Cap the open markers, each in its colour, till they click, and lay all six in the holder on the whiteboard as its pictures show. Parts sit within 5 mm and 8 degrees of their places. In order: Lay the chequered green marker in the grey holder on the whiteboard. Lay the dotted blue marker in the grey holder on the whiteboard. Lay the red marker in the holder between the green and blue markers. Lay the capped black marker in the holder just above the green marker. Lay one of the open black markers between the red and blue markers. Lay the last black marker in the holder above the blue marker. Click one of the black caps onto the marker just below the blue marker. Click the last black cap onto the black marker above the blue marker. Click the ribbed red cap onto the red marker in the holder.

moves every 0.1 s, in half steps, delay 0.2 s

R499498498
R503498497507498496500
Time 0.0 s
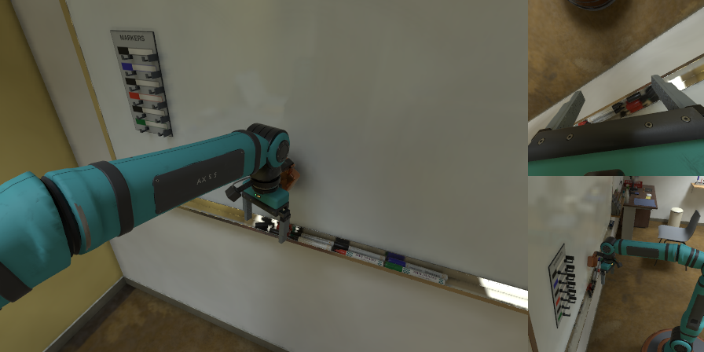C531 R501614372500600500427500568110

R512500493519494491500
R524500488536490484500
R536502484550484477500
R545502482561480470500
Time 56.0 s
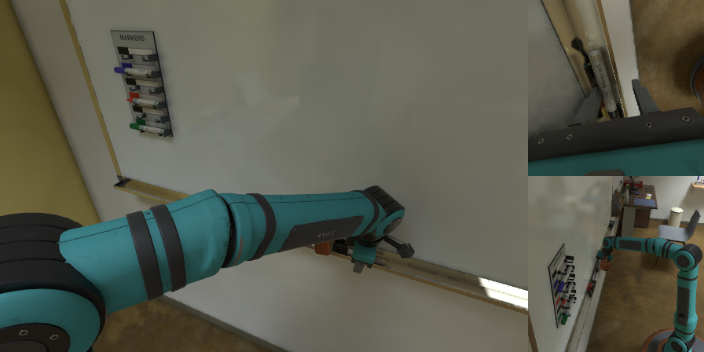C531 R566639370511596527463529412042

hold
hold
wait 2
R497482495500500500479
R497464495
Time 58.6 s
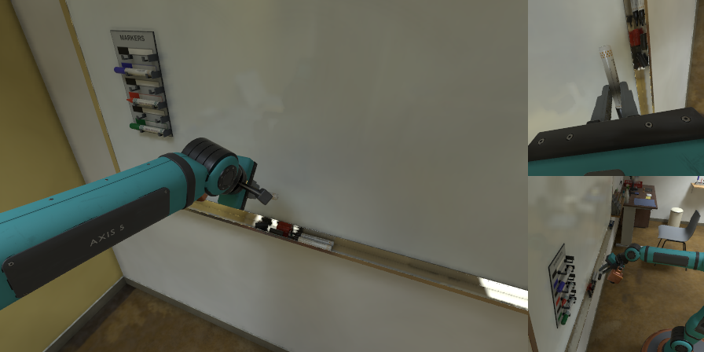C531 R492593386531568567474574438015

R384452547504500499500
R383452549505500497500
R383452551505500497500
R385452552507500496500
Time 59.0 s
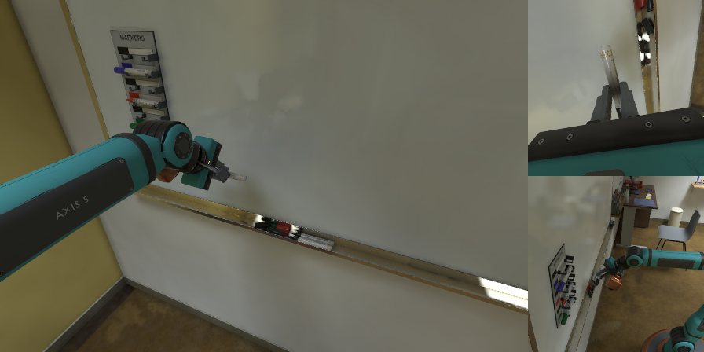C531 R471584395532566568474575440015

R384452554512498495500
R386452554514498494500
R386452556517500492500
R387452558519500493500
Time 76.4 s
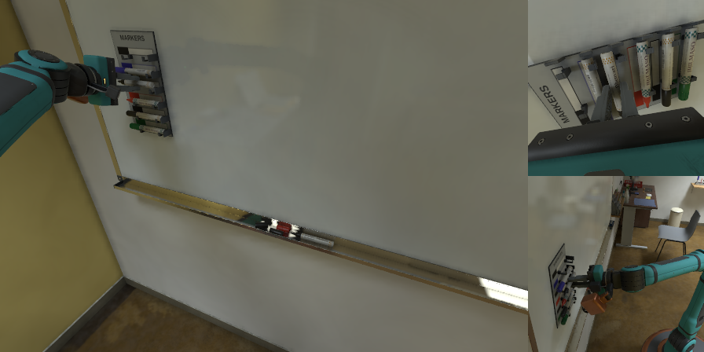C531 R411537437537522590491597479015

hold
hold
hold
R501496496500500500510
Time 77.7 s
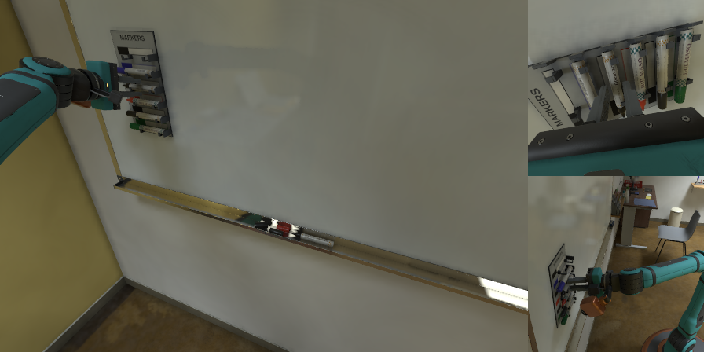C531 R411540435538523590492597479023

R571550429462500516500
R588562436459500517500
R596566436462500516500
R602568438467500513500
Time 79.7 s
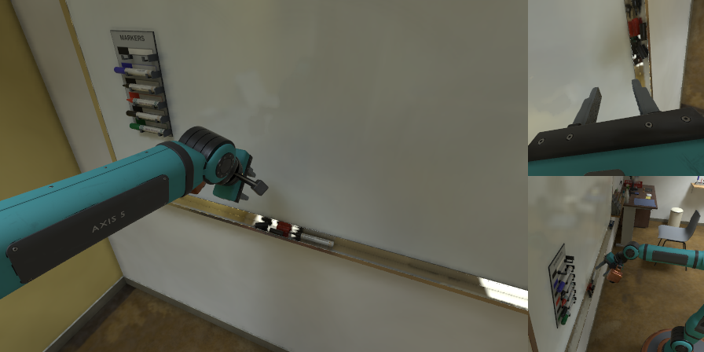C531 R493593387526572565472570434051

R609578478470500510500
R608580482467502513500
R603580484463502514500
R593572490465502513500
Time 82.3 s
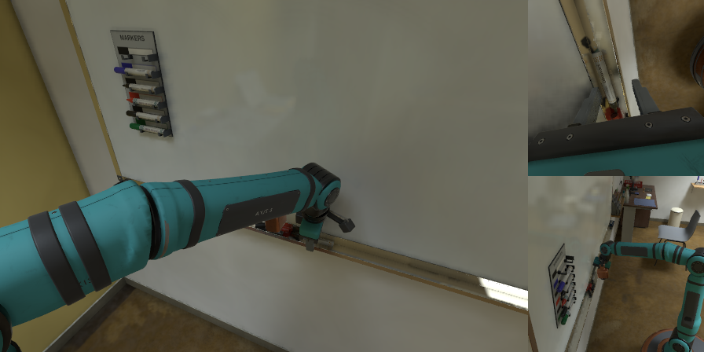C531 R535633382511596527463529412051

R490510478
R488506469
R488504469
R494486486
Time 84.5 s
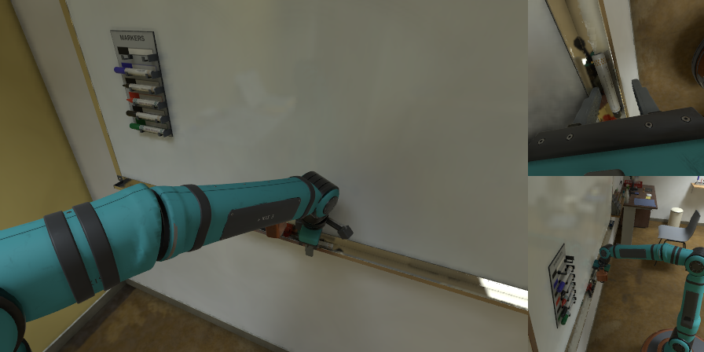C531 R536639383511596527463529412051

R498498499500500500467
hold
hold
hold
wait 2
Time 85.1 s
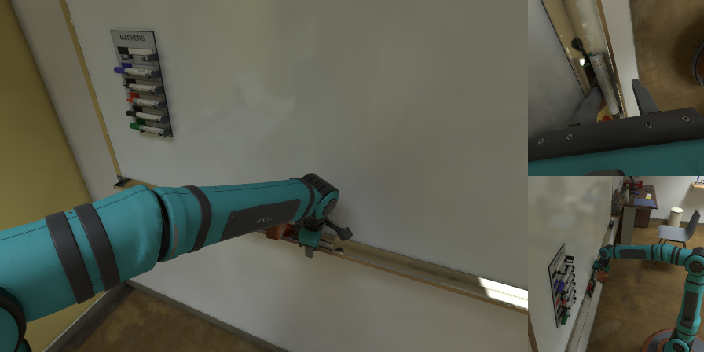C531 R536639383511596527463529412051

hold
hold
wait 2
R499482496500500500480
R497464495
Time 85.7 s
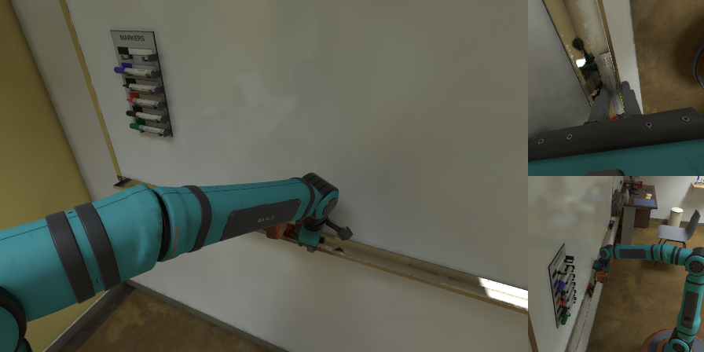C531 R536639383511596527463529412020

R498442493
R492418491502500499500
R467400492515500492500
R439404495524500488500
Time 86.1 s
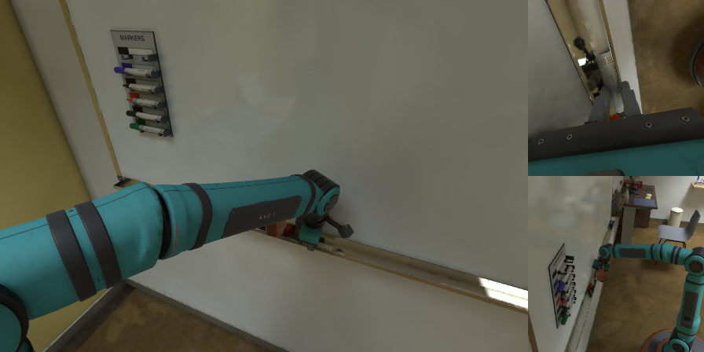C531 R535636382510596526463528411018

R416410500534500485500
R406408501536500485500
R402404507536500485500
R399404510533500487500
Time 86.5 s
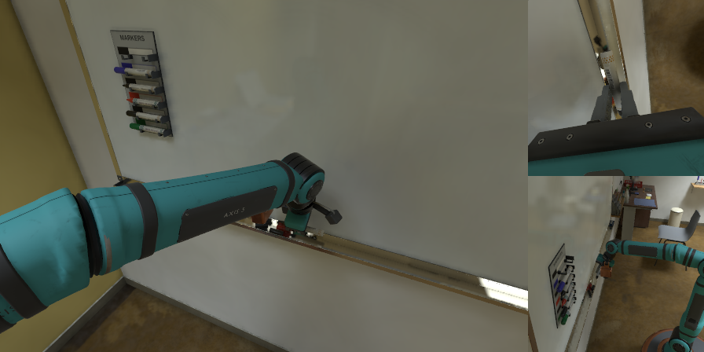C531 R525619382517590540465543417015

R399406512530500490500
R400406514526500491500
R399406518523498492500
R398408522521498492500
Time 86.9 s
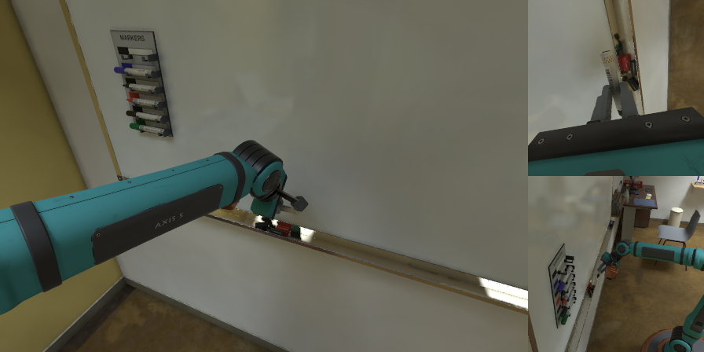C531 R508602384524579556469561427015

R397408524519498493500
R398410526516500494500
R397410530512500495500
R399412533509498496500
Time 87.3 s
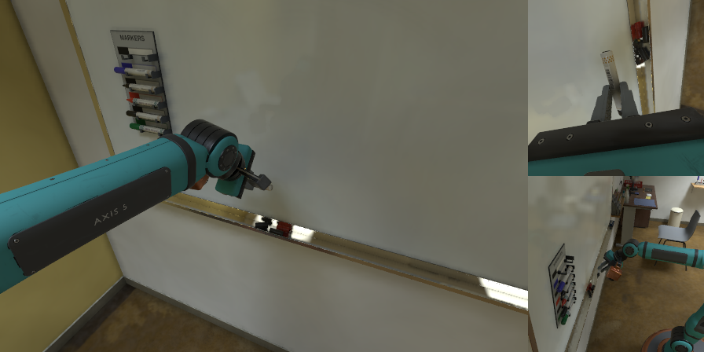C531 R490586388528571565473571435015

R398412535507498498500
R398412537
R399414539504500499500
R399416539
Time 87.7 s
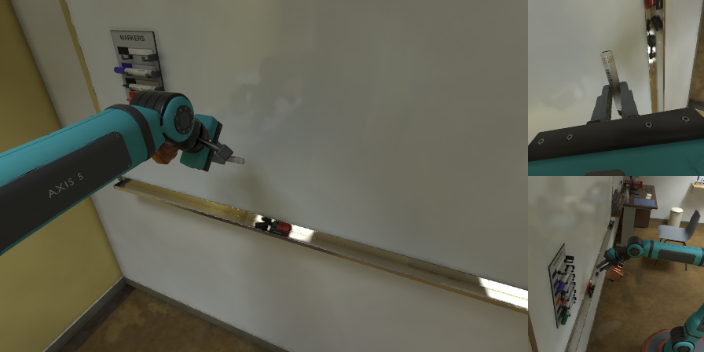C531 R472571394529566569474575439015

R398416541
R400414543502498499500
R401416546
R403416547504498499500
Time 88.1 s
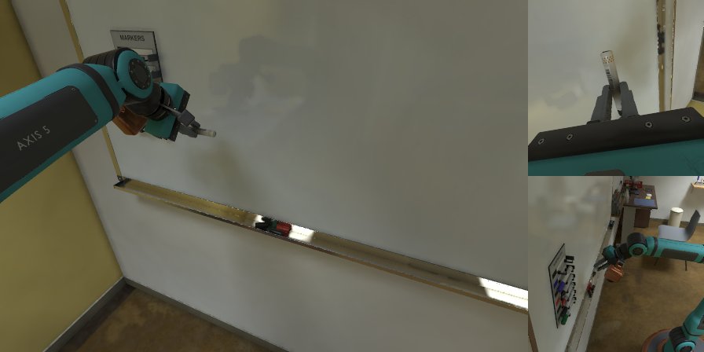C531 R454556402530565569475576440015

R402416548
R404416551
R403416553502500499500
R405416553504500499500
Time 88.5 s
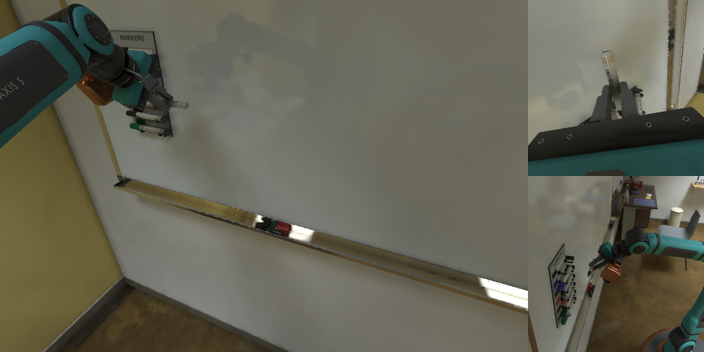C531 R438542411530564571475577441015

R406418556
R411420555504500499500
R422428554
R432436547
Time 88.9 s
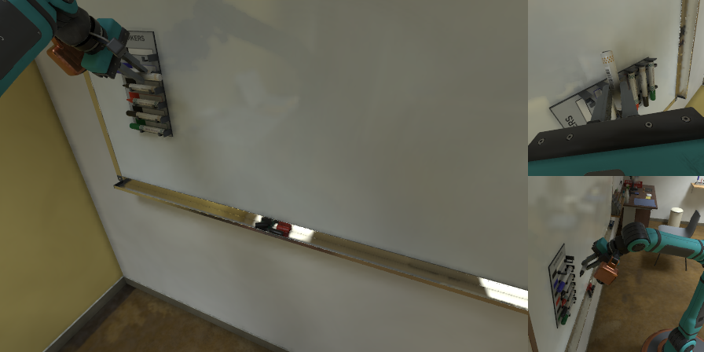C531 R421528421530563571475577442015

R450452535502498499500
R465464525
R482478511
hold
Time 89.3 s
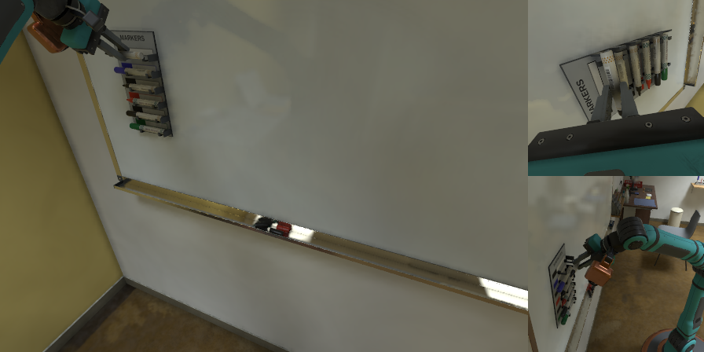C531 R409517430531562572476578442015

hold
R501498496502500501500
hold
hold
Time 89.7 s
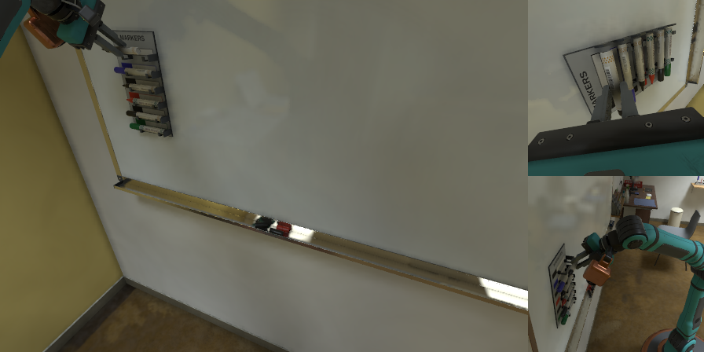C531 R408516431530562572476579443015

R505498512
R511500526
R517502541
R517504541
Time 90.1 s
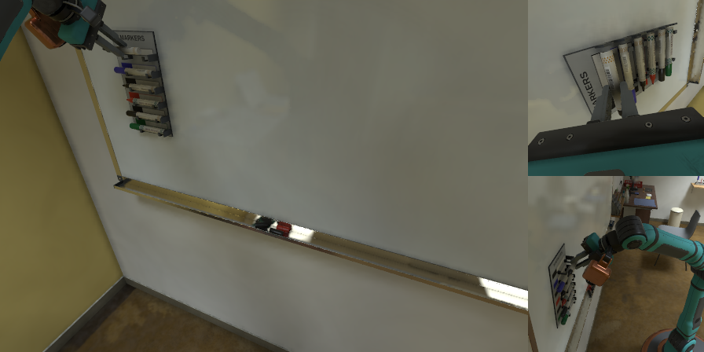C531 R408516432530562573476579443015

R514510525
R506518508
R501516498
hold
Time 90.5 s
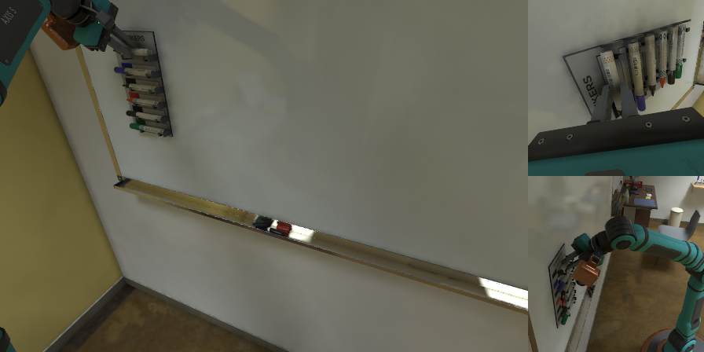C531 R411518439530562573476579443015

hold
hold
hold
R501498496500500500510
R501498496500502500508
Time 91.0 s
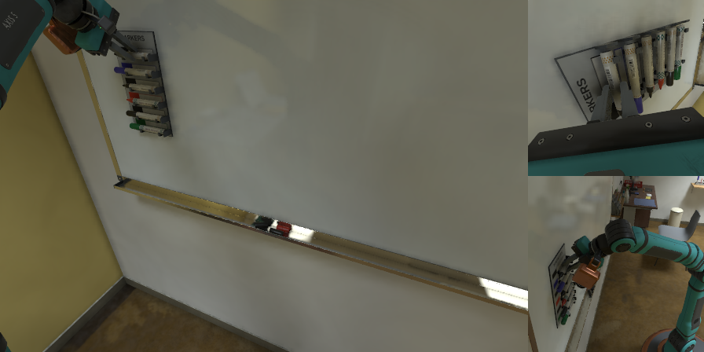C531 R411520439530562573476579443015

hold
hold
R496488486
R488472469
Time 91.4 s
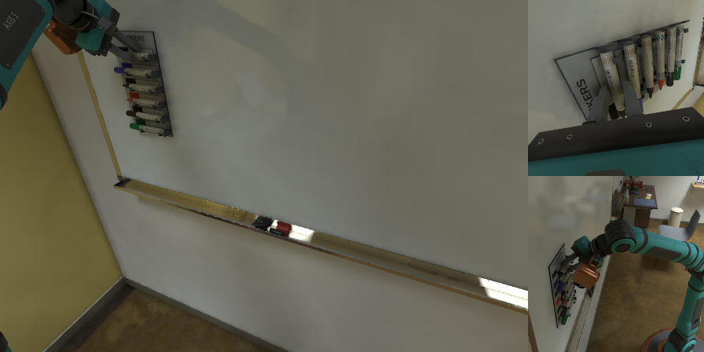C531 R411520439531562572476579443023

R493474446
R507498427
R532536418498500499500
R550570421498500501500
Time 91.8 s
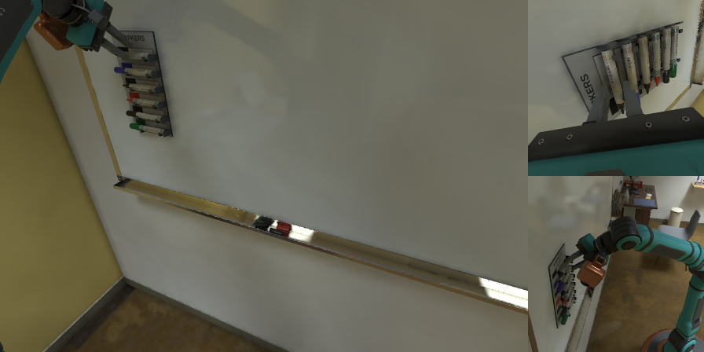C531 R410517433531562572476579443023

R564592431
R572602438495500503500
R577604443496500501528
R580602446496500501500
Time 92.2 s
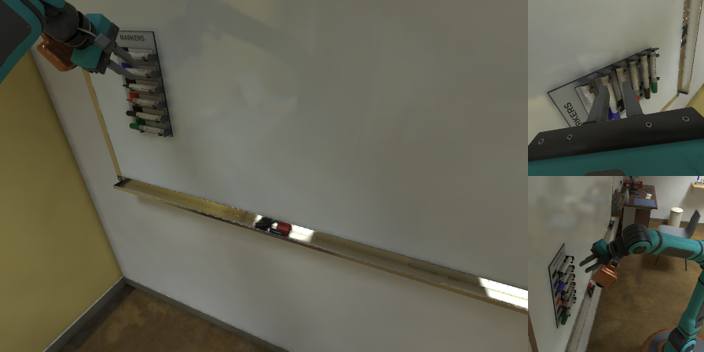C531 R419529421531562572476578443023

R581602451498500501500
R585602452498500501500
R586602456498500501500
R588600457496500501500
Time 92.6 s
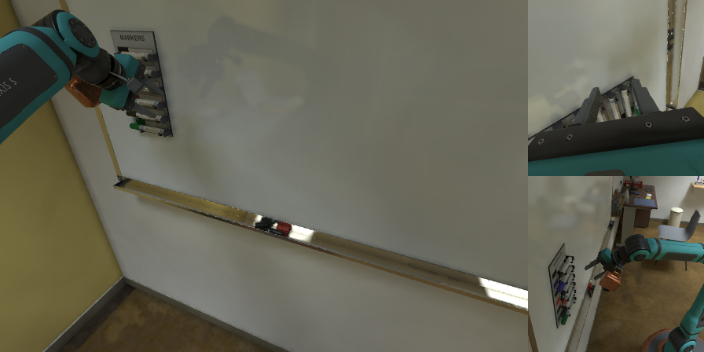C531 R433548412530564571475577441051

R587600461495500503500
R588602463493500502500
R587604465491500504500
R589604468488500505500
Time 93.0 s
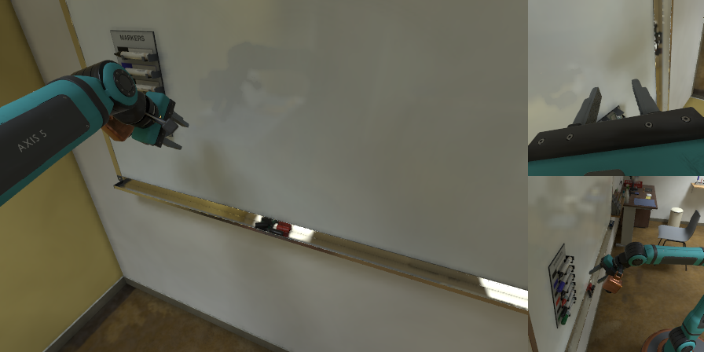C531 R448566405529566570475575439051

R589606474484502506500
R588608478481502507500
R589610482474502509500
R588610484469500512500
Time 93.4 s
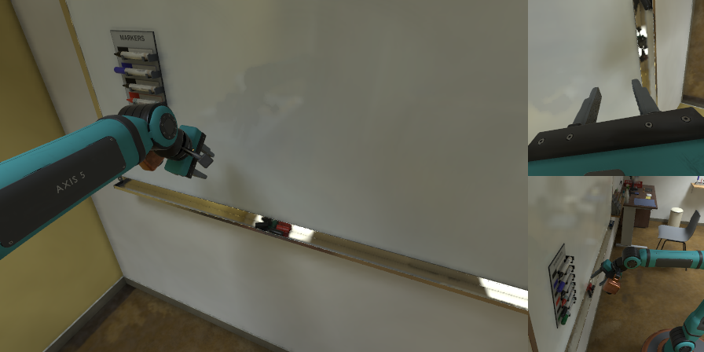C531 R464585399527572564472570434051

R584608489467500513500
R583610493463500514500
R578604498460502515500
R569592499463502514500
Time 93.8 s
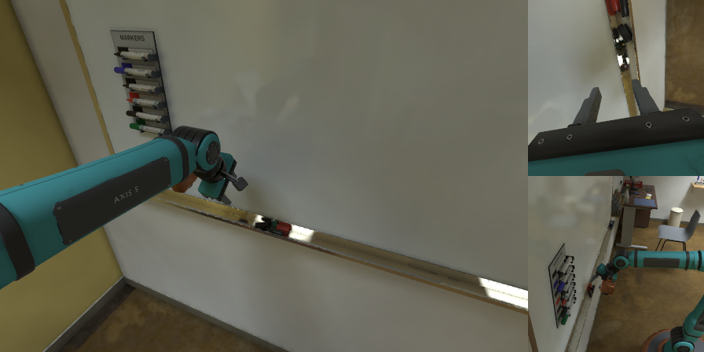C531 R479605397521584551468555423051

R552572501469502512500
R535550500477500508500
R523530500484500506500
hold
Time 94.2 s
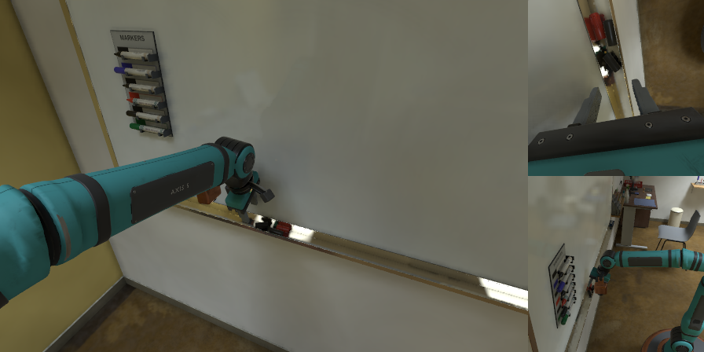C531 R491621397513594532463534413051

hold
hold
hold
hold
R502512501
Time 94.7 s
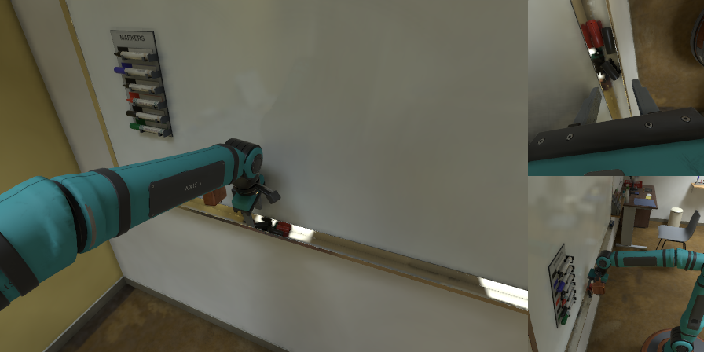C531 R493624397511596527463529412051

R503528505
R506544508
R507552510
R506554508
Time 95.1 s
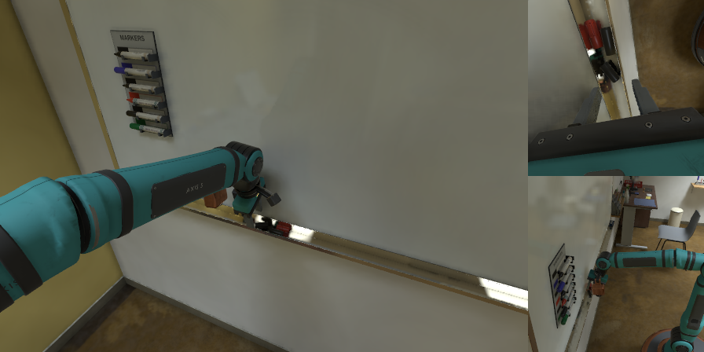C531 R494627398511596527463529412051

R503554505
R500540500
R499524498
R499510498
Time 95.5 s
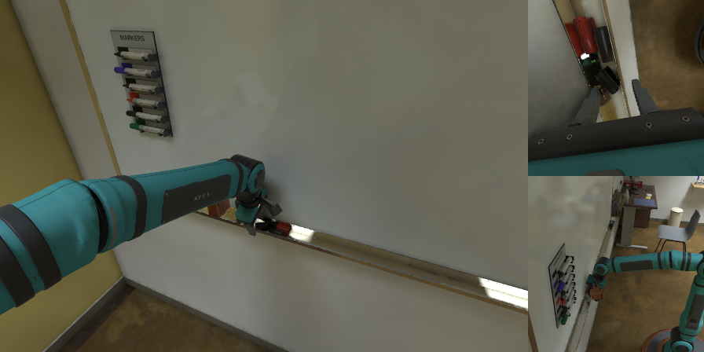C531 R495637400511596527463529412051

hold
hold
R501498498500500500469
hold
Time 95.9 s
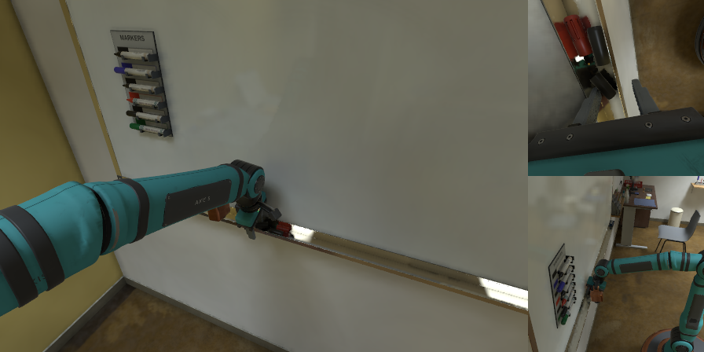C531 R495639400511596527463529412051

hold
hold
hold
hold
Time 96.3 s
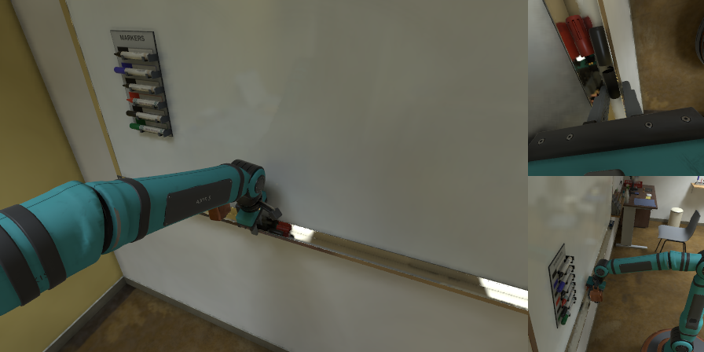C531 R495639400511596527463529412022

R497498495500500500500
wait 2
R497482495500500500478
R496464493
R495442490
R491418489504500499500
